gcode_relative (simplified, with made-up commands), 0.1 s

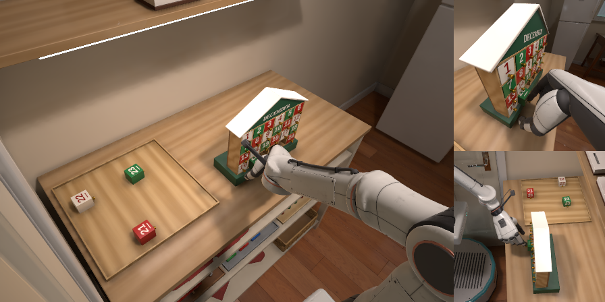R 564 -162 89, 49 12 -86, 24 -97 0, 30, tips 21 30 176, 21 102 178, 9 61 102, -14 57 91, -31 57 81. Base. Camera 89 345 852, 55 -44 -71, -58 -81 6

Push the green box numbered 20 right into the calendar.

G91 G1 X7.0 Y0.1 Z-1.3 A0.2 B-0.1 C0.1 S31.1
